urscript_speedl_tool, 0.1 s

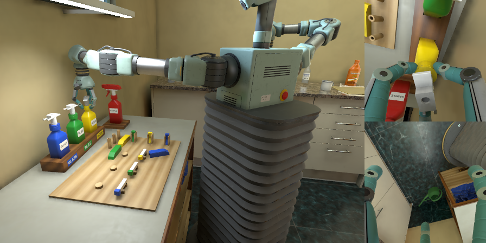R 493 182 1309, 0 100 0, -86 0 -51, 142, tips 0 -82 147, 71 41 147, -71 41 147. L -462 318 1012, 0 100 1, -81 0 -58, 29, tips 0 23 146, 19 -12 146, -20 -12 145. Base. Camera 494, 1 36 93, 100 -2 0

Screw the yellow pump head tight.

speedl(in_tool([0.000, 0.000, 0.000, 0.00, 0.00, 0.00]), a=5) # right
rq_move(0) # right
set_thumb([0.000, 0.000, 0.000]) # right
set_index([0.000, 0.000, 0.000]) # right
set_middle([0.000, 0.000, 0.000]) # right
speedl(in_tool([0.005, 0.001, 0.001, 0.04, 0.01, 1.99]), a=5) # left
rq_move(229) # left
set_thumb([0.000, 0.000, 0.000]) # left
set_index([0.000, 0.000, 0.000]) # left
set_middle([0.000, 0.000, 0.000]) # left
set_base([0.000, 0.000, 0.00])
